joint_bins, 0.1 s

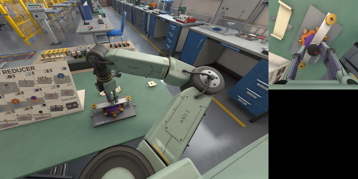R joints 72 103 -71 127 -68 96 124, 579 -33 111, 0 0 -100, -91 -42 0, 47. Torso joints 590. Base. Camera 231 -30 521, 64 -26 -72, -38 -93 0

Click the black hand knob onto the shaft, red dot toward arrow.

128 128 128 128 128 128 128 110 128 128 128 128
